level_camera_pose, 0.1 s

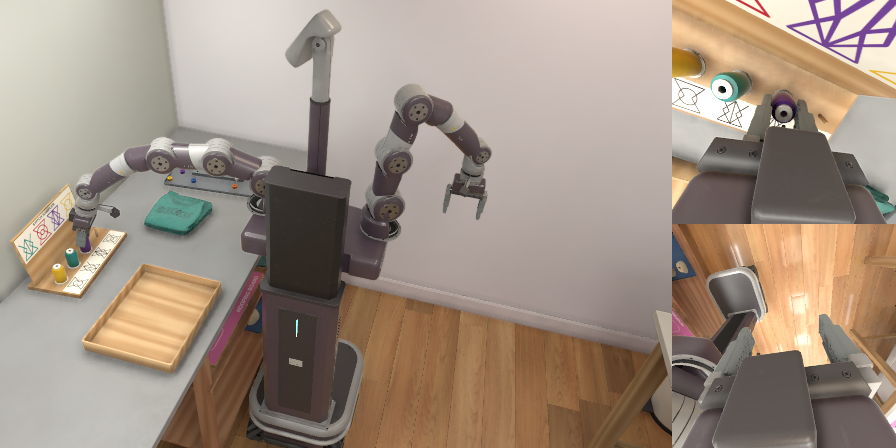R 473 1036 1380, 0 100 0, 97 0 -24, 94. L -763 1248 1390, -28 96 -2, -5 0 100, 34. Base. Camera 1316, 4 63 78, 100 -7 0
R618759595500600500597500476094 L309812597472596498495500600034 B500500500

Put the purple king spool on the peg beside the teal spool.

L309812597472596498495500600048
